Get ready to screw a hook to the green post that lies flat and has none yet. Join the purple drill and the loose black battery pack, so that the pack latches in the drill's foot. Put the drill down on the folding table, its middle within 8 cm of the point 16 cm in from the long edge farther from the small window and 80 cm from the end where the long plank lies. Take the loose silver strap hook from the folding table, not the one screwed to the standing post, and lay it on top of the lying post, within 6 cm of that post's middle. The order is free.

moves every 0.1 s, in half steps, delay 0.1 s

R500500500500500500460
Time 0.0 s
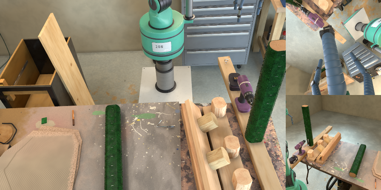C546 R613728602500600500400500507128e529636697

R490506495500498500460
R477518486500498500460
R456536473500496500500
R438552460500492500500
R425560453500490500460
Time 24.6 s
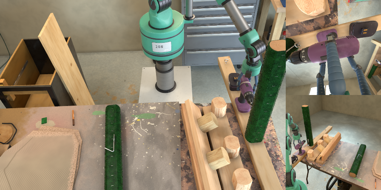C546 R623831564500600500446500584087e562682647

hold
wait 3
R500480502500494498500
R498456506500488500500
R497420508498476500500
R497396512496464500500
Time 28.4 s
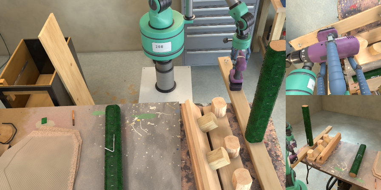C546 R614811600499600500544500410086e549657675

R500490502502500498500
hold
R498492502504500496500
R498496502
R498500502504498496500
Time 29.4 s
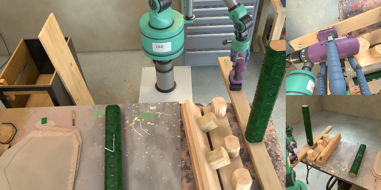C546 R614814601501600501545500410086e549658674

R500500500
R500500500
R498502502
R500500500
R498502502
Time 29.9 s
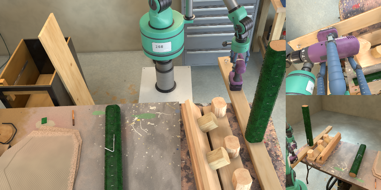C546 R614817601501600501545501411086e550659673

R498508502
R498510502
hold
hold
R498496500
R498480500
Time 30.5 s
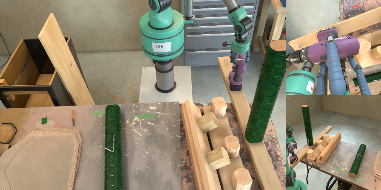C546 R614817601501600502545501411086e550659672

R500458500
R502438500
R504434500504500496500
R500446498504500496500
hold
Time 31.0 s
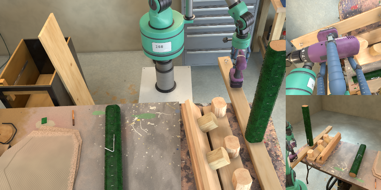C546 R614809601501600502545501410086e548656675

R502476500
hold
R500484500
R500484500504500498500
R500486500
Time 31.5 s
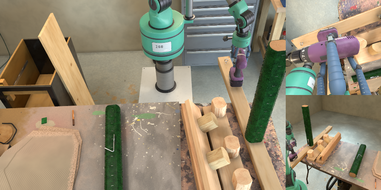C546 R614807600501600501545501411086e547655676

R490480497
R474468492
R453452483
R432438474
R416430467
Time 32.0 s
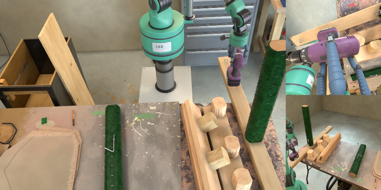C546 R608802598501600502545501411086e544653677

R410424466
R408426464
R406432462
R400440462
R398444461
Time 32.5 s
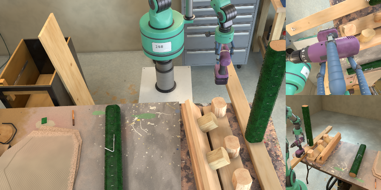C546 R584787588501600502545501411086e530646681

R396454461
R394460459
R392468459
R393474457
R393482457
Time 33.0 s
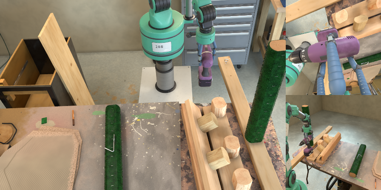C546 R556779578501600502545501411086e519643682

R390486459
R390488459
R391488457
R391488457
R391486457
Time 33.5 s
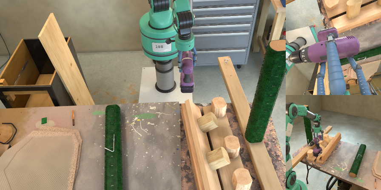C546 R527779566501600502545501411086e510644677

R390488459
R392494459
R393502457
R394516459
R400530462
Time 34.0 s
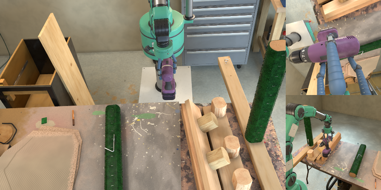C546 R499780555501600502545501411086e501647669

R408546466
R416560469504500498500
R426574471
R435580476
R439584478
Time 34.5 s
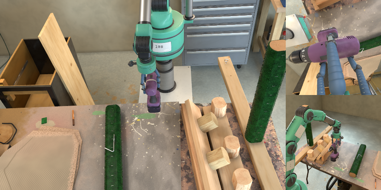C546 R476798546501600501545501411086e491656655

R445586480
R451590483
R467582488
R484566495
R498546502
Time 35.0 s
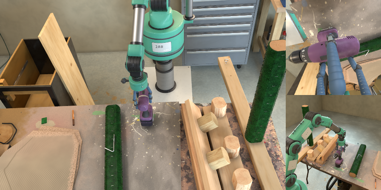C546 R464823541501600501545501411086e484670641

R502524502
R502506502
R502496502
hold
hold
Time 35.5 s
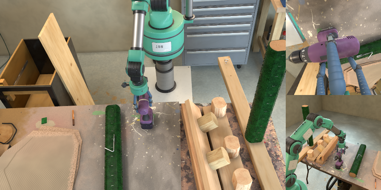C546 R464829542501600502545501411086e482674637

R500486500
hold
hold
hold
hold
R500500502500500500540
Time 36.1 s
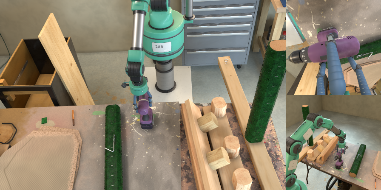C546 R464829541501600502545501411086e482674637

R502500502500500500540
R502500502502500500540
R502500504500500500540
R500502504500500500526
hold
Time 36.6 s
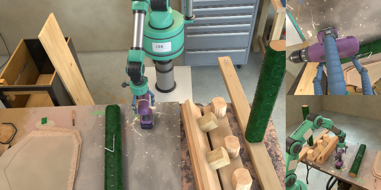C546 R464829541501600501545501411126e483674637

R500498502
R502486502
R502468502
R502444500
R500422502
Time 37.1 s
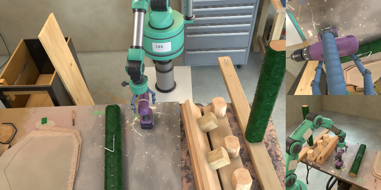C546 R464826542501600502545501411128e483673639

R500404504
R499400510
R499408512
R501428516
R501452514
